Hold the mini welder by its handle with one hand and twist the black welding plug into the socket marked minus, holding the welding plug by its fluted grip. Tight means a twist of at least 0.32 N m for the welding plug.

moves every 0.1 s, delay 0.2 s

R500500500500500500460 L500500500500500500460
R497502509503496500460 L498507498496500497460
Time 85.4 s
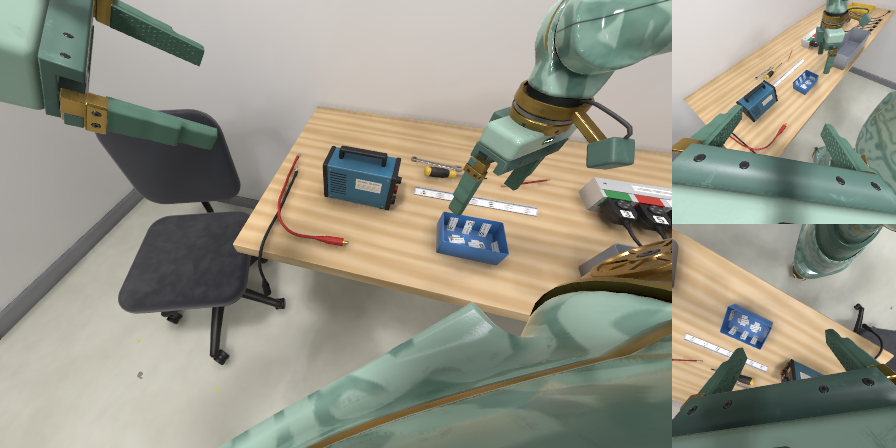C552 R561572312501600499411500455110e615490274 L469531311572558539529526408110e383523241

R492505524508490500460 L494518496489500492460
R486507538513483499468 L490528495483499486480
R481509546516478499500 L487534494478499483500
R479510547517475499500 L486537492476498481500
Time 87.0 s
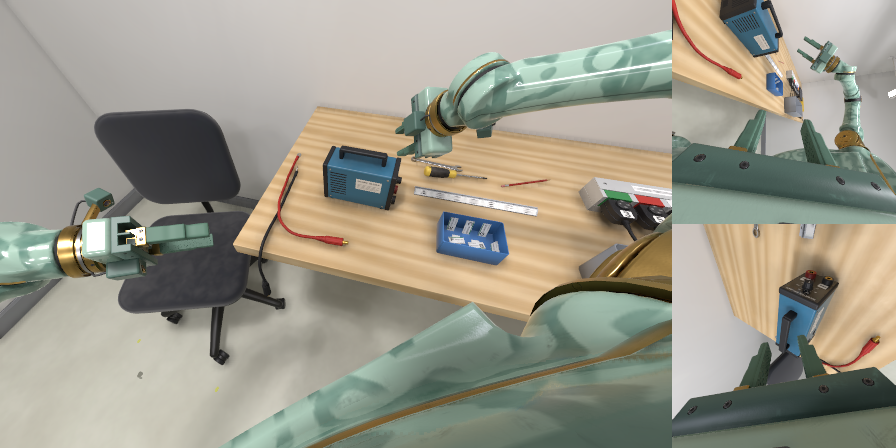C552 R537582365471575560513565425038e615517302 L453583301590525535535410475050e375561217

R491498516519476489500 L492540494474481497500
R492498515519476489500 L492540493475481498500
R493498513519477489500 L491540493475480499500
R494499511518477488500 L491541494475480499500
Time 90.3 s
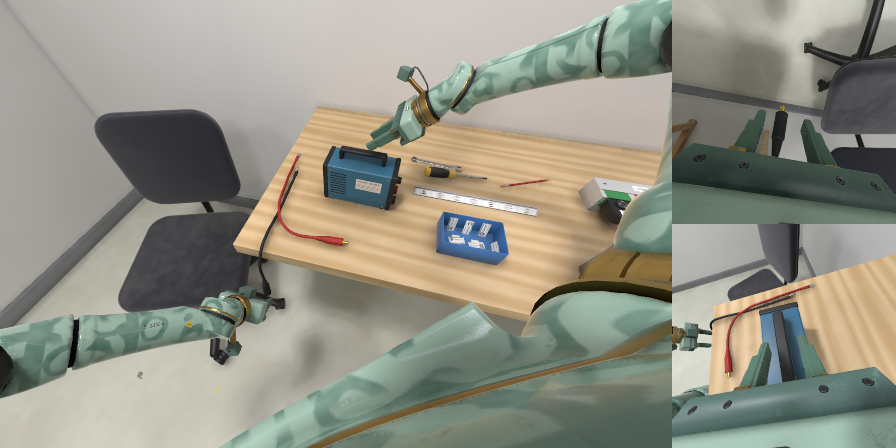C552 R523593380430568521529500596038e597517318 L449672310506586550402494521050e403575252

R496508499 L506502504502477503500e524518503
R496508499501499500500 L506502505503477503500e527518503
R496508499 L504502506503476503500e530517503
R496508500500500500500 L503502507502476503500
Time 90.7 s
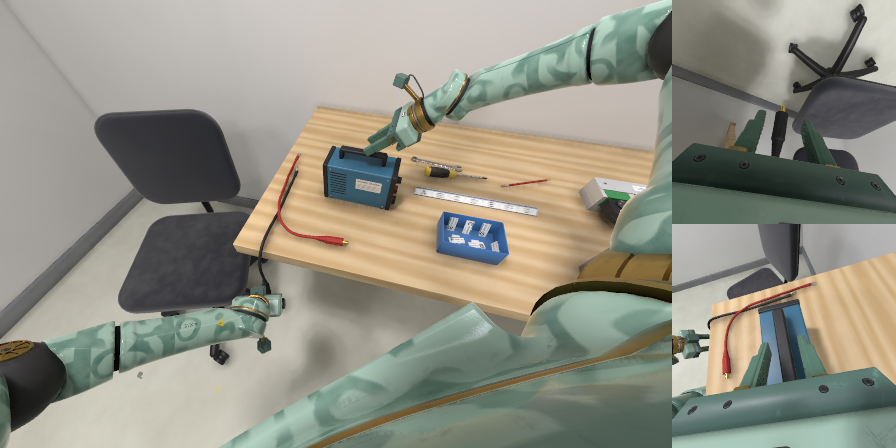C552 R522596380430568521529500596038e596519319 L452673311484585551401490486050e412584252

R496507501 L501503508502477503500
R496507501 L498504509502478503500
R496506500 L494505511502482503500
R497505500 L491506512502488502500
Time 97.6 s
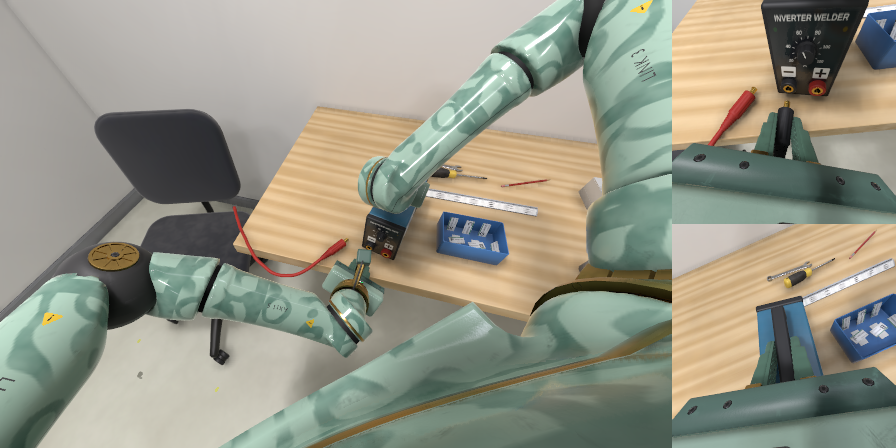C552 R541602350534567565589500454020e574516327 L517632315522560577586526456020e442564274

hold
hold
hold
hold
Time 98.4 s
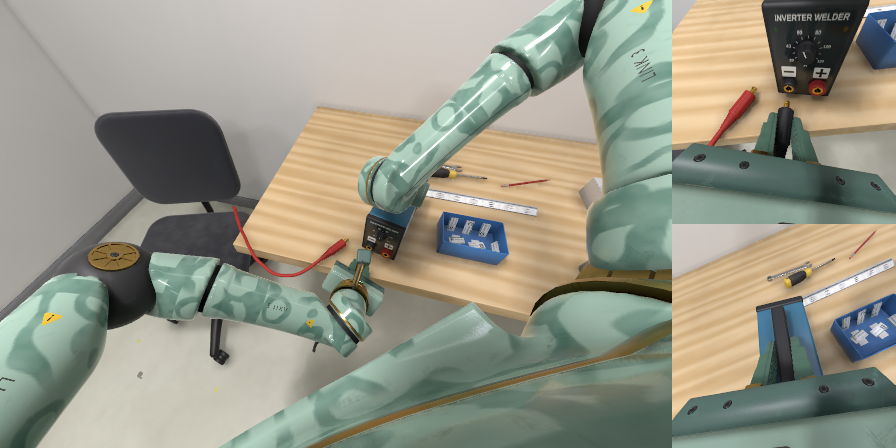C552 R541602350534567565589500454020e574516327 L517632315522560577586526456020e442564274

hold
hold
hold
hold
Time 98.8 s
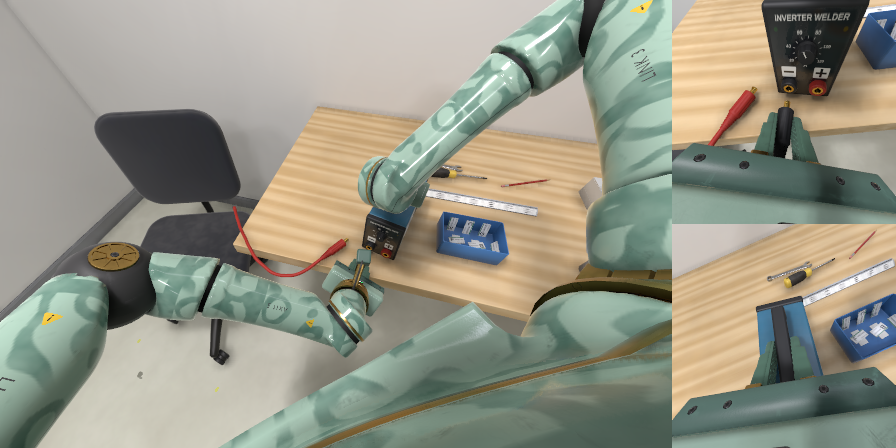C552 R541602350534567565589500454020e574516327 L517632315522560577586526456020e442564274

hold
hold
hold
hold
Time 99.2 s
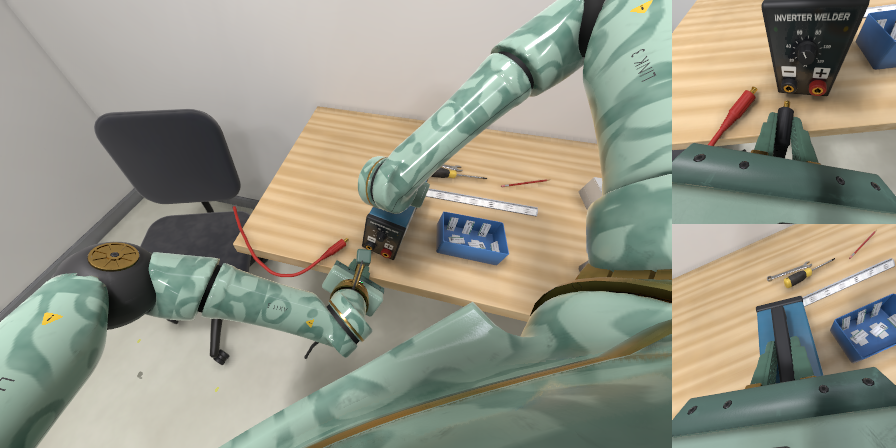C552 R541602350534567565589500454020e574516327 L517632315522560577586526456020e442564274

hold
hold
hold
hold
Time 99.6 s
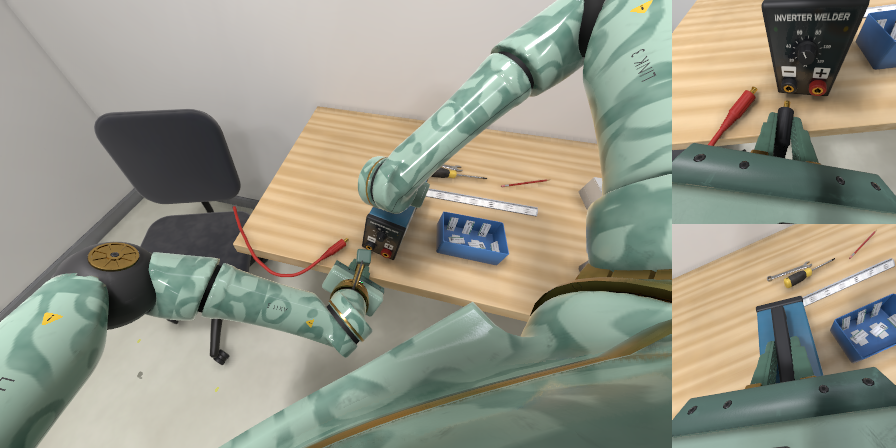C552 R541602350534567565589500454020e574516327 L517632315522560577586526456020e442564274

hold
hold
hold
hold
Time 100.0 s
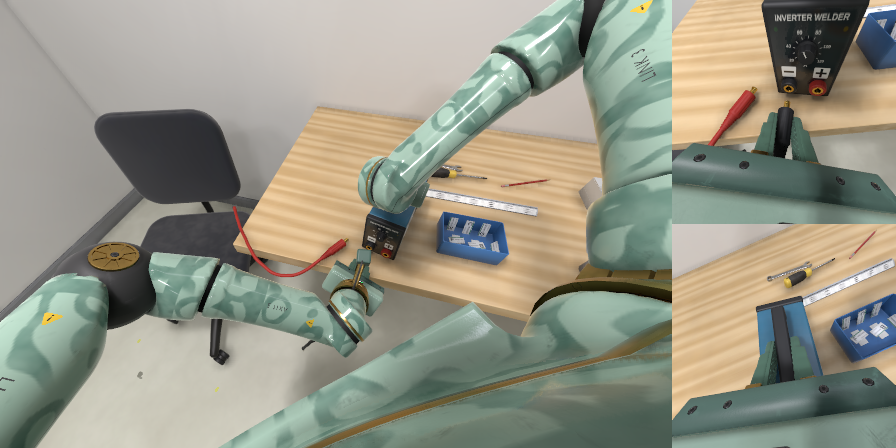C552 R541602350534567565589500454020e574516327 L517632315522560577586526456020e442564274

hold
hold
hold
hold
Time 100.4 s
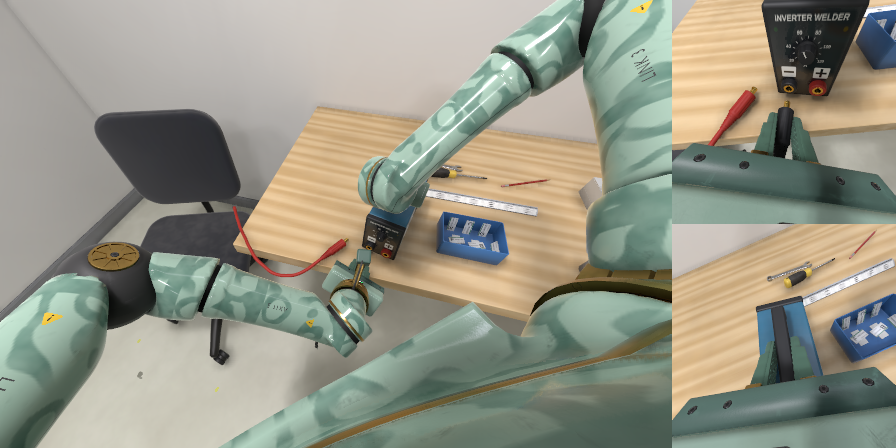C552 R541602350534567565589500454020e574516327 L517632315522560577586526456020e442564274

hold
hold
hold
hold
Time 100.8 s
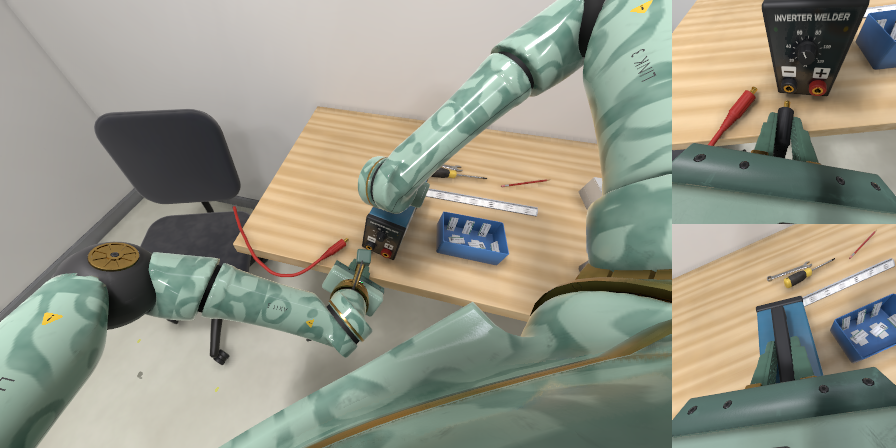C552 R541602350534567565589500454020e574516327 L517632315522560577586526456020e442564274

hold
hold
hold
hold
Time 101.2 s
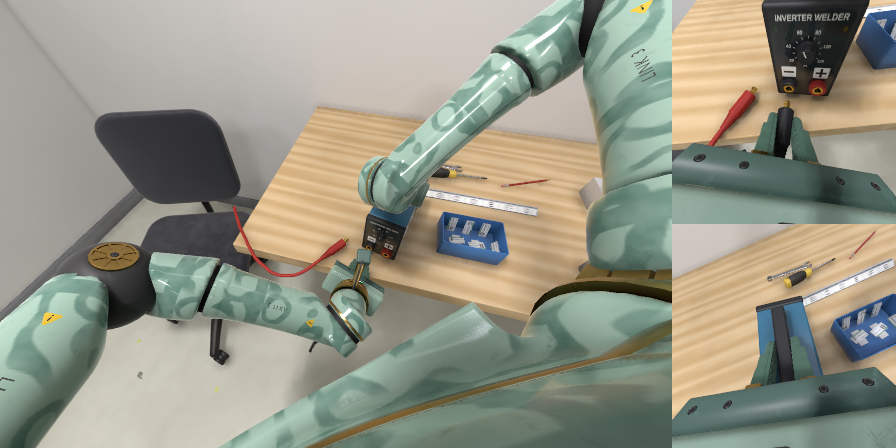C552 R541602350534567565589500454020e574516327 L517632315522560577586526456020e442564274

hold
hold
hold
hold
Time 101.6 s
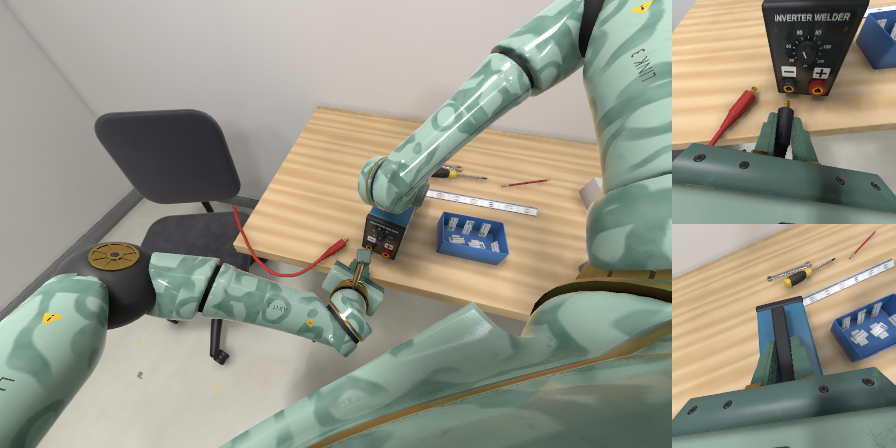C552 R541602350534567565589500454020e574516327 L517632315522560577586526456020e442564274

hold
hold
hold
hold
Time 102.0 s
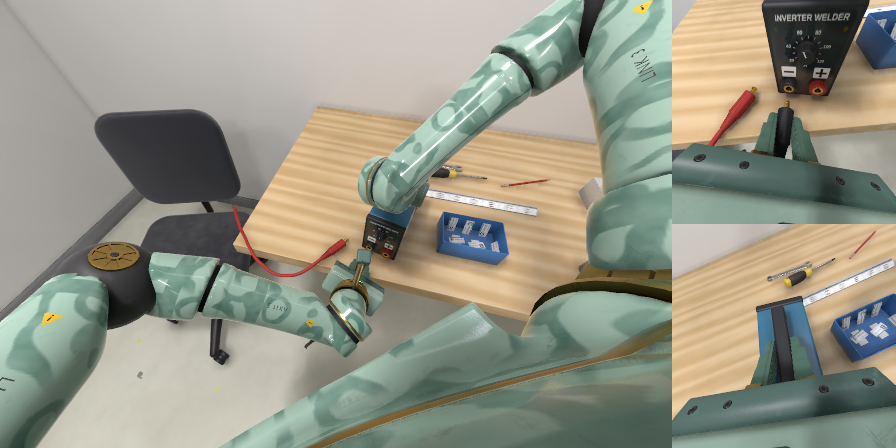C552 R541602350534567565589500454020e574516327 L517632315522560577586526456020e442564274

hold
hold
hold
hold
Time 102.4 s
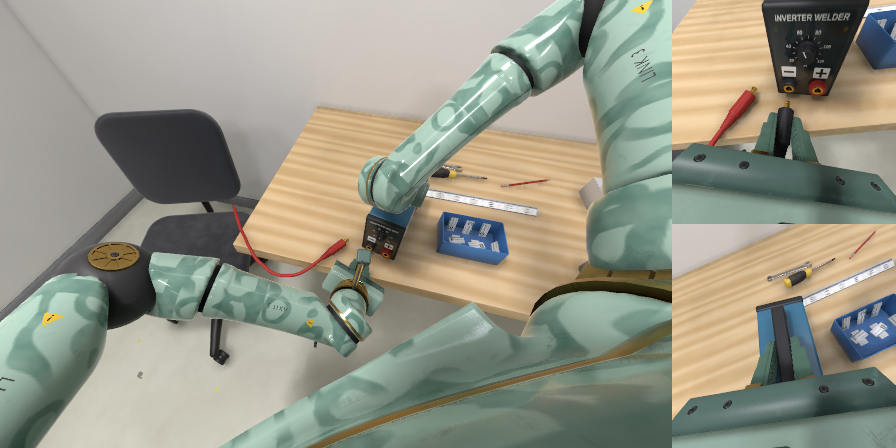C552 R541602350534567565589500454020e574516327 L517632315522560577586526456020e442564274

hold
hold
hold
hold
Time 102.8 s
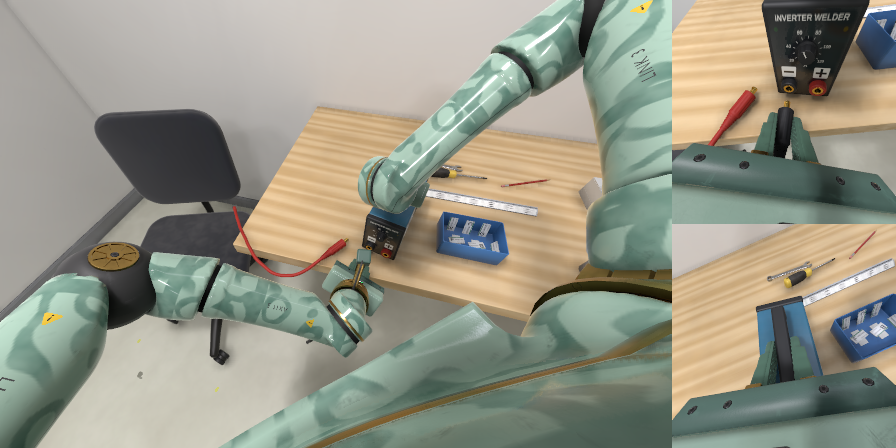C552 R541602350534567565589500454020e574516327 L517632315522560577586526456020e442564274

hold
L501500500
L500502502
L500504503500501501500e498506497
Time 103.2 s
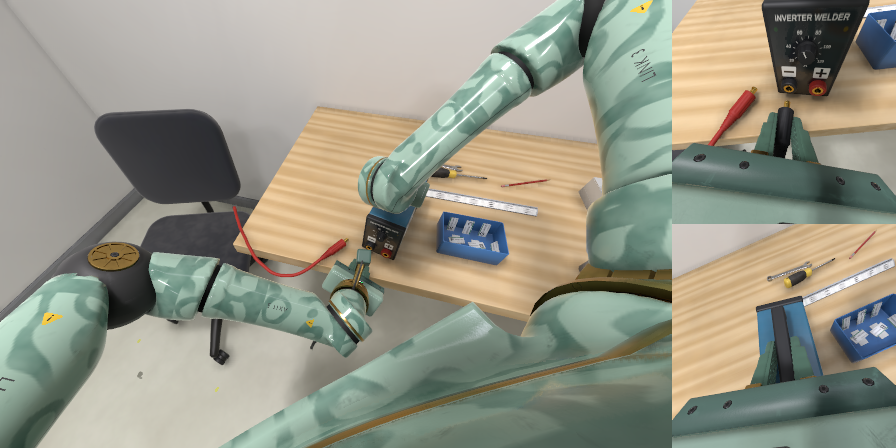C552 R541602350534567565589500454020e574516327 L517632315522560577586526456020e442564274

L501503503e497509496
L502500504e498508497
L502499505500500500500e499507498
L503499505e499506497
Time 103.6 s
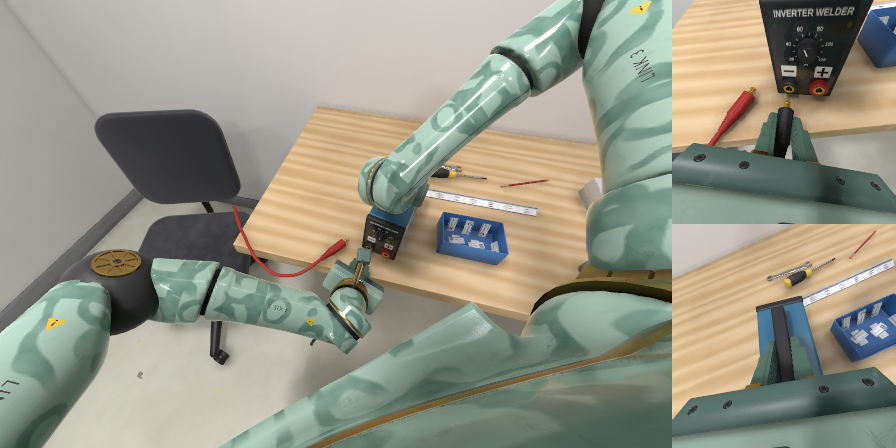C552 R541602350534568565589500454020e574516327 L517634317522560577585526455020e441566273

L503500504e500506497
L503500504e500506497
L503499505e500507497
L503499505e500506497
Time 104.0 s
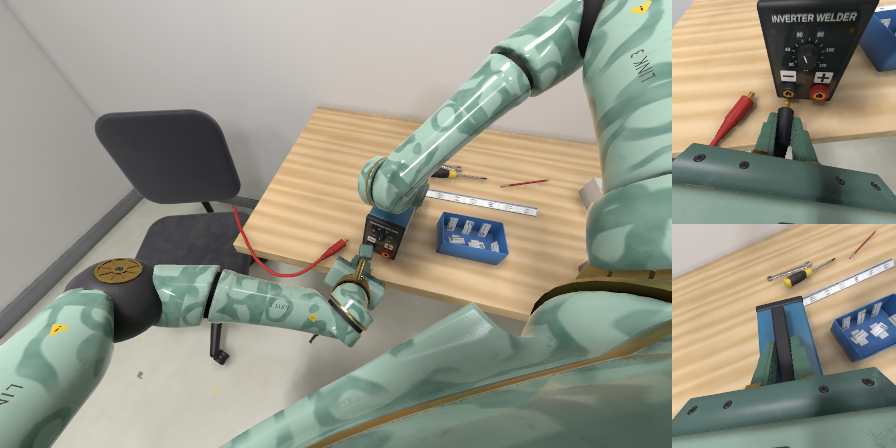C552 R541602350534568565589500454020e574516327 L518634319522560577585526455020e441569272

L503499504e500506497
L503499504e500506497
L503500504e501506497
L503499505e501506497
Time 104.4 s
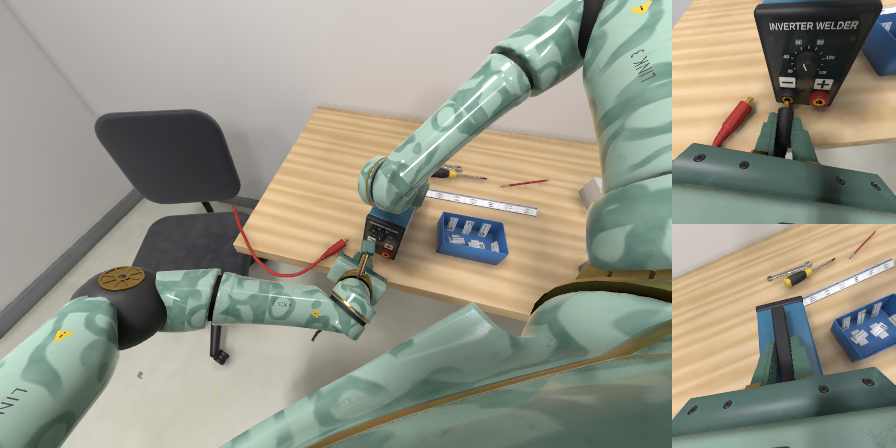C552 R541602350534568565589500454020e574516327 L519633321522560577585526455020e441572271

R500496499500500500500 L500500500e500500500
Le499497502
L499500497
hold
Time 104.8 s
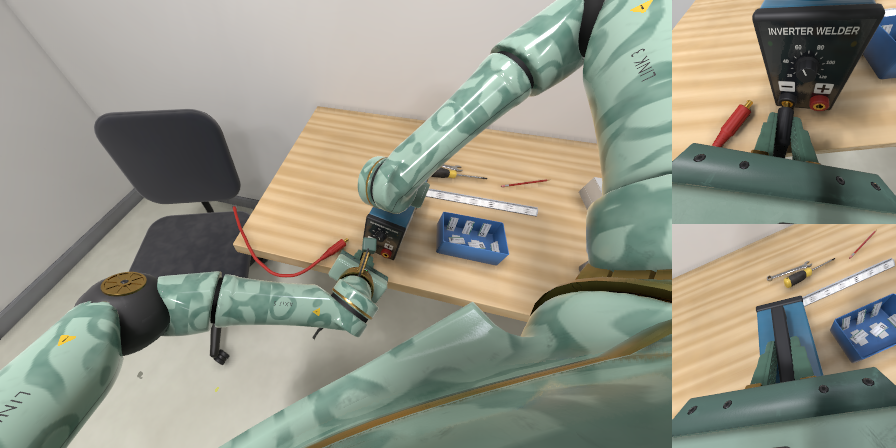C552 R541602349534568565589500454020e573515327 L519633322522560577585526455020e441574269

hold
hold
hold
hold
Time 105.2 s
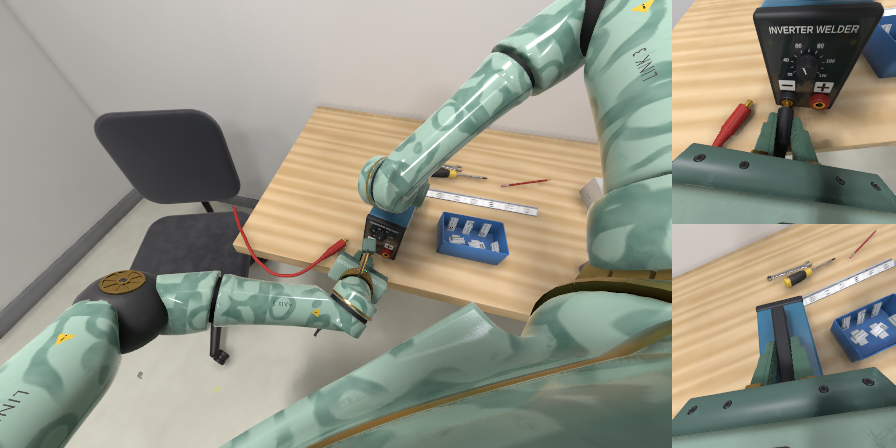C552 R541602349534568565589500454020e574515327 L519633321522560577585526455020e441573270

hold
hold
hold
hold
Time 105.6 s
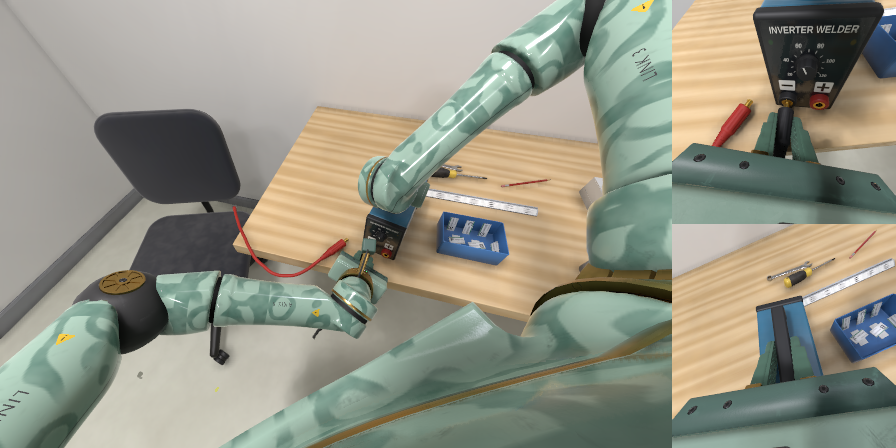C552 R541602349534568565589500454020e574515327 L519633321522560577585526455020e441573270

hold
hold
hold
hold
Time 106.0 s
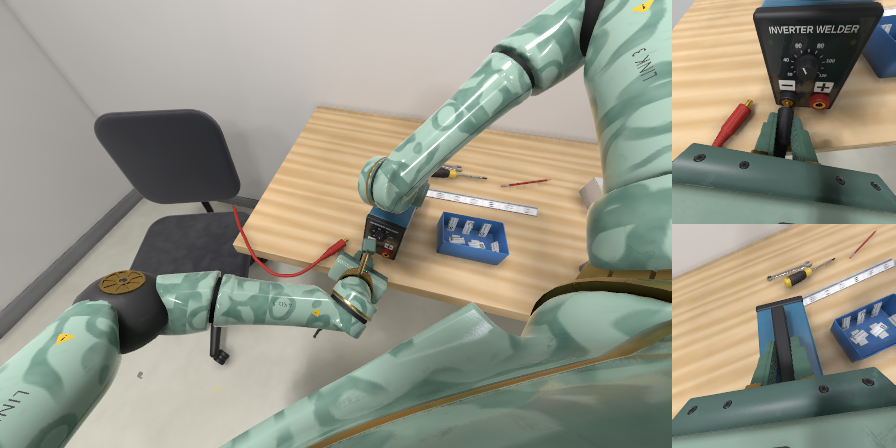C552 R541602349534568565589500454020e574515327 L519633321522560577585526455020e441573270

hold
hold
hold
hold
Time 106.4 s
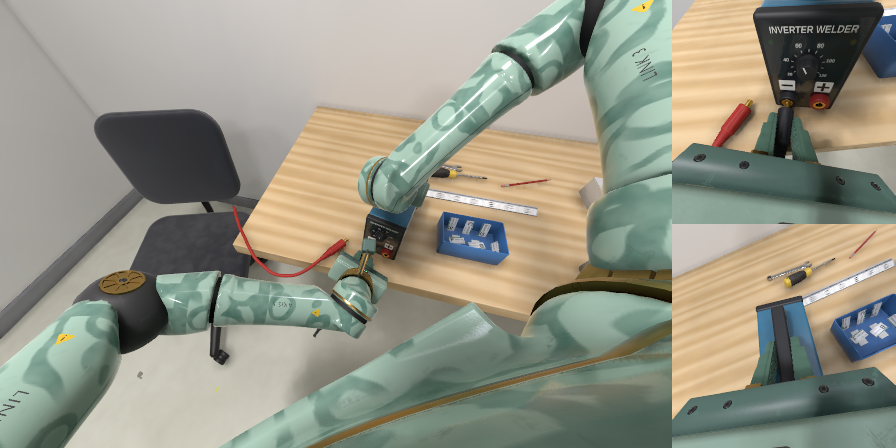C552 R541602349534568565589500454020e574515327 L519633321522560577585526455020e441573270

hold
hold
hold
hold
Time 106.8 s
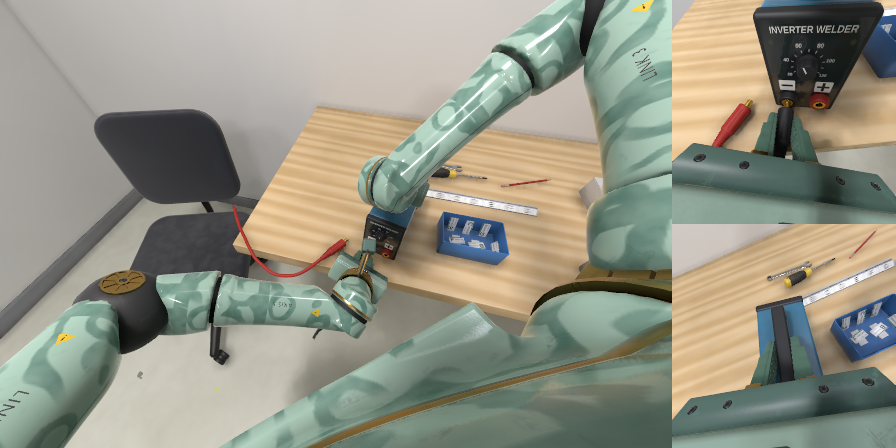C552 R541602349534568565589500454020e574515327 L519633321522560577585526455020e441573270

hold
hold
hold
hold
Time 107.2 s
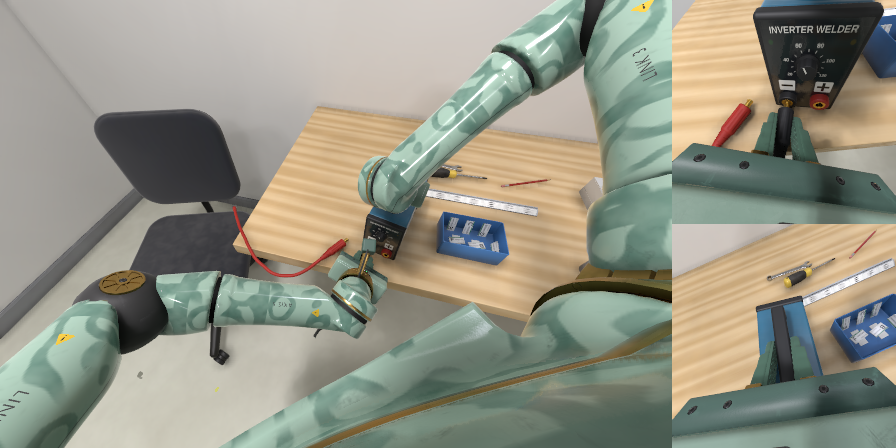C552 R541602349534568565589500454020e574515327 L519633321522560577585526455020e441573270

hold
hold
hold
hold
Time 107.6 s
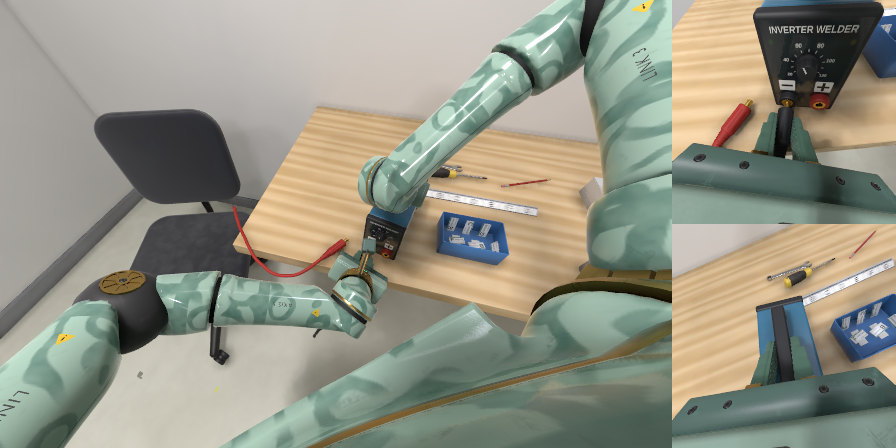C552 R541602349534568565589500454020e574515327 L519633321522560577585526455020e441573270

hold
L501500500
L501499502
L502499503e501503498
L502499503500500500500e501506496
L502500503e501506496
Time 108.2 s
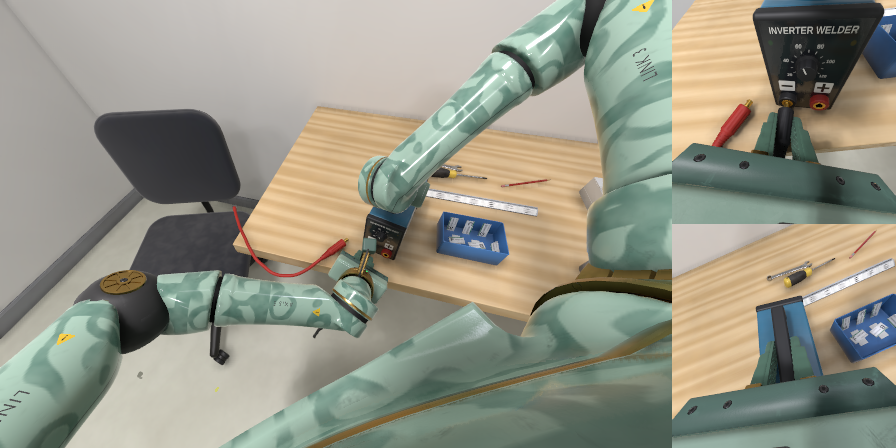C552 R541602349534568565589500454020e574515327 L520633322522560577585526455020e441573270

L502499504e502504498
L502499503
L502499501
hold
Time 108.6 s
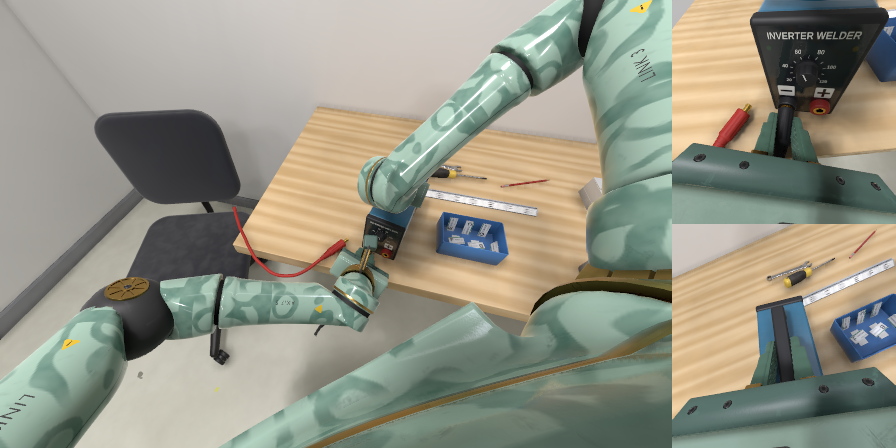C552 R541602349534568565589500454020e574515327 L521633324522560577585526455020e442576268

L501499501
hold
hold
hold
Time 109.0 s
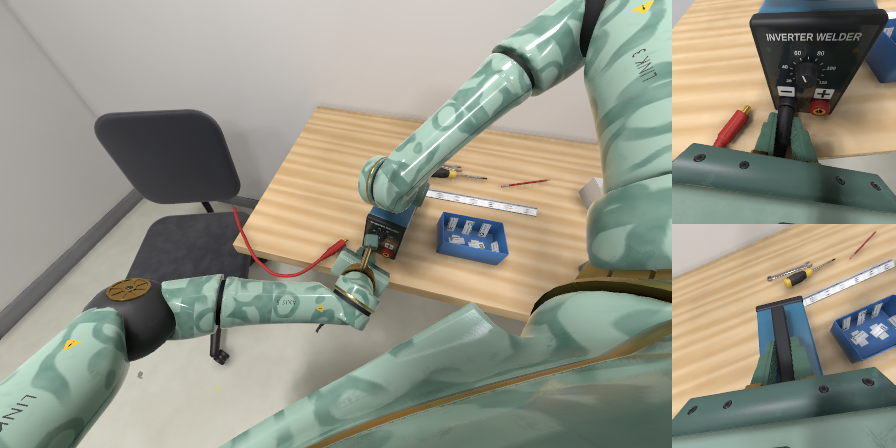C552 R541602350534568565589500454020e574515327 L521633324522560577585526455020e442576268

hold
hold
hold
hold
